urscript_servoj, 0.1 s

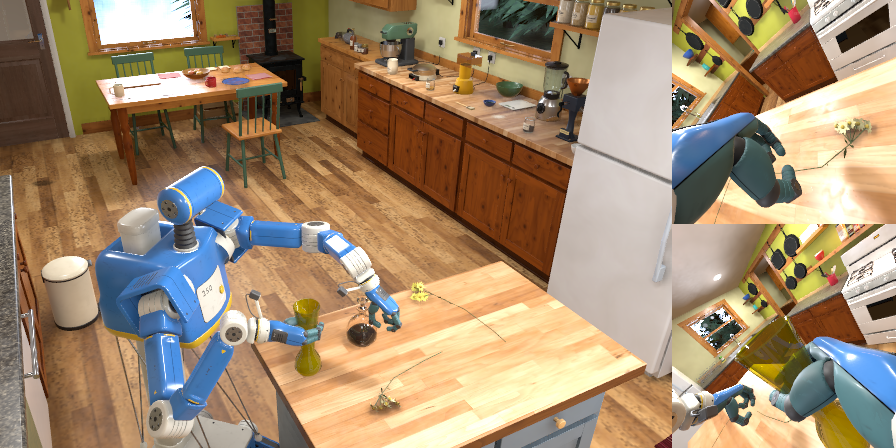R joints 26 49 16 127 61 -71 97, 566 -238 293, 45 86 -23, 87 -48 -9, 3, tips 16 34 121, 20 58 123, 5 46 120. L joints 92 24 -59 62 61 -78 44, 712 -53 168, 0 0 -100, -98 20 1, 8, tips 17 -30 107, 18 -63 108, 6 -44 75. Torso joints 579. Base. Camera 967 -1440 1276, -25 85 -47, 96 28 0
servoj([0.4549, 0.8536, 0.2847, 2.2080, 1.0595, -1.2353, 1.6911]) # right
rq_move(247) # right
set_thumb([0.016, 0.034, 0.121]) # right
set_index([0.020, 0.058, 0.123]) # right
set_middle([0.005, 0.046, 0.120]) # right
servoj([1.6027, 0.4212, -1.0237, 1.0813, 1.0644, -1.3561, 0.7641]) # left
rq_move(233) # left
set_thumb([0.017, -0.030, 0.107]) # left
set_index([0.018, -0.063, 0.108]) # left
set_middle([0.006, -0.044, 0.075]) # left
set_torso([0.579])
set_base([0.000, 0.000, 0.0000])

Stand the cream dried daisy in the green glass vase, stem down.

servoj([0.4565, 0.8570, 0.2855, 2.2085, 1.0623, -1.2384, 1.6912]) # right
rq_move(255) # right
set_thumb([0.021, 0.060, 0.111]) # right
set_index([0.020, 0.044, 0.118]) # right
set_middle([0.005, 0.042, 0.118]) # right
servoj([1.5821, 0.2970, -1.0460, 0.9141, 1.0277, -1.2491, 0.7138]) # left
rq_move(225) # left
set_thumb([0.017, -0.028, 0.106]) # left
set_index([0.018, -0.061, 0.107]) # left
set_middle([0.006, -0.044, 0.074]) # left
